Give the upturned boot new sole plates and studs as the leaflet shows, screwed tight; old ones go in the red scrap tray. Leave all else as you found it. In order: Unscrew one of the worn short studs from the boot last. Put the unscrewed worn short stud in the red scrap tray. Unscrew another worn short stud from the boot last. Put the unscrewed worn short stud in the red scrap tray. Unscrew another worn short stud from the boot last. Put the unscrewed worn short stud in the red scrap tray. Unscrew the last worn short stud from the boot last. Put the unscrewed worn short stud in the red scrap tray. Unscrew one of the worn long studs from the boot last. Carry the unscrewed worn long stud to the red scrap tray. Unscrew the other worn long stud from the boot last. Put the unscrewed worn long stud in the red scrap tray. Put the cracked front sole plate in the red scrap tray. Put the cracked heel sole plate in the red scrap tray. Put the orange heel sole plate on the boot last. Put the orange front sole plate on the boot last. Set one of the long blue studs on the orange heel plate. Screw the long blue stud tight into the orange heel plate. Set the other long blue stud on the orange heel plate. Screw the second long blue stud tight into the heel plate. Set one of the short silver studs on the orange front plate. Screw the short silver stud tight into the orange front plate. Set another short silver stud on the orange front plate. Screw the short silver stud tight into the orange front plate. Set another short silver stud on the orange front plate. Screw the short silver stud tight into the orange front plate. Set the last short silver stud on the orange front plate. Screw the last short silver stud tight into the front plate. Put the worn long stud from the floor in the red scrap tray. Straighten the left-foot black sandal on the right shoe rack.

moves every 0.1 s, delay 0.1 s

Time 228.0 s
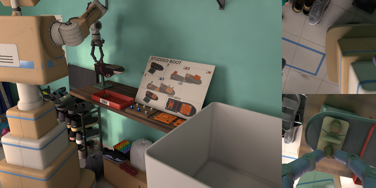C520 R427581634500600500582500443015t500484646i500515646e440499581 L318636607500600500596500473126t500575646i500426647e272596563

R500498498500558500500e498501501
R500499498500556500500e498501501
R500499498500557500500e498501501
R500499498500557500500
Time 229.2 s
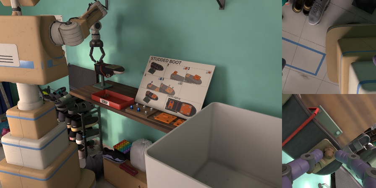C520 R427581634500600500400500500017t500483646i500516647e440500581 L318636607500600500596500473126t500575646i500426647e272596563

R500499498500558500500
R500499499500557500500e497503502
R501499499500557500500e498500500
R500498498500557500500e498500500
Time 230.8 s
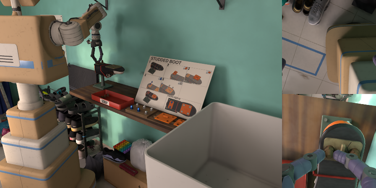C520 R427581634500600500559500581010t500487646i500513647e440502582 L318636607500600500596500473126t500575646i500426647e272596563

R500499498500497500500t500503499i500494498
R500499498500492500500t500509496i500485493
R500499499500473500500t500514492i500476488
R500499499500454500500t500515492i500476488
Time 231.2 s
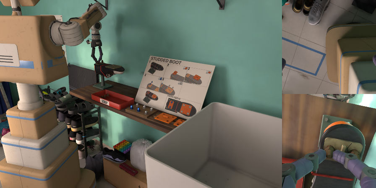C520 R427581634500600499554500584008t500488646i500512647e440501582 L318636607500600500596500473126t500575646i500426647e272596563

R500499498501444500500t500515493e497489497
R500499498501443500500
R500499498500442500500
R500499498499443500500e497499500
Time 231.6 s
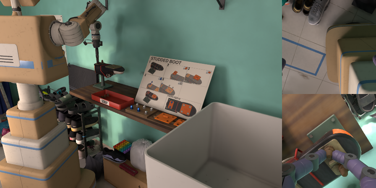C520 R427581634501600501472500596006t500489645i500511646e439497580 L318636607500600500596500473126t500575646i500426647e272596563

R500499498500442500500e499503502
R500499498500443500500
R500499498500442500500e499502501
R500499497500442500500e499504502
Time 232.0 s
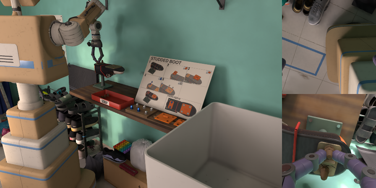C520 R427581634500600500410500544006t500489645i500511646e439496580 L318636607500600500596500473126t500575646i500426647e272596563

R500499497500442500500
R500499498500443500500e498502501
R500499497500442500500e498504503
R500499497500443500500e498504503
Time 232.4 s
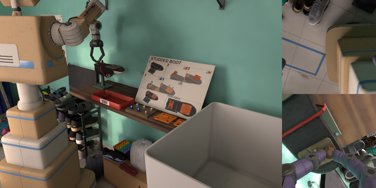C520 R427581634500600500408500461006t500489645i500511646e439496580 L318636607500600500596500473126t500575646i500426647e272596563

R500499498500443500500e498503502
R501499498500442500500e497503502
R501499498500442500500e497502501
R501499498500443499500e498501500
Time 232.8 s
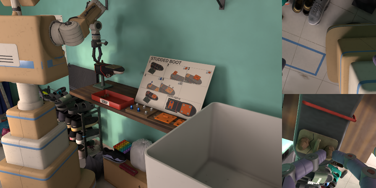C520 R427581634499600500468500405006t500489646i500511646e439497580 L318636607500600500596500473126t500575646i500426647e272595563

R501499498501443500500e499501501
R501499498500442500500e499502501
R501499498500443500500e498502501
R501499498500442500500e498502501
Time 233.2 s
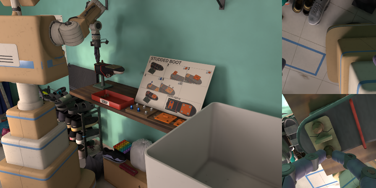C520 R427581634500600500550500413006t500489646i500511646e439496580 L318636607500600500596500473126t500575646i500426647e272595563

R501499498500442500500e498502501
R501499498500443500500e498502501
R500499498501443500500
R500499499501445500500
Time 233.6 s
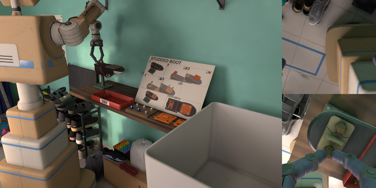C520 R427581634500600499598500480006t500488646i500511646e438496580 L317636607500600500596500473126t500575646i500426647e272596563

R500499499500467500500
R500499498500487500500
hold
hold
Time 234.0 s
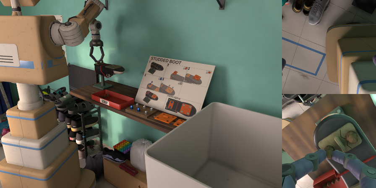C520 R427581634500600500598500521006t500489646i500511646e437494579 L318636607500600500596500473126t500575646i500426647e272596563

Rt500512495i500483493
R500499499500501500500t500504498i500494498
R500499499500504500500t500499500i500501500
R500499499500511500500t500497500i500503500
R500499499500529500500t500497500i500503500
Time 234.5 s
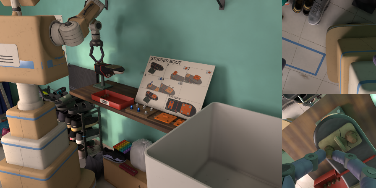C520 R427581634500600500598500519007t500488646i500512647e437494579 L318636607500600500596500473126t500575646i500426647e272596563

R500498499500546500500
R500498498500555500500
R501499498500557500500t500499500
R500499498500557500500t500499500i500501500
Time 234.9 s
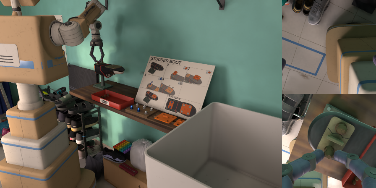C520 R427581634500600500592500460014t500485646i500515647e439497580 L318636607500600500596500473126t500575646i500426647e272596563

R500499498500557500500t500499500e500505502
R500499498500556500500t500499500i500501500e498501501
R500499498500556500500e498500501
R500499498500558500500e498501501
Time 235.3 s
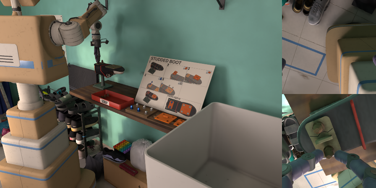C520 R427581634499600500542500409015t500484646i500516647e440499581 L318636607500600500596500473126t500575646i500426647e272596563

R500499498500557500500
R500499498500557500500e497502502
R500499498500557500500e496498501
R500499498500558500500e497500501
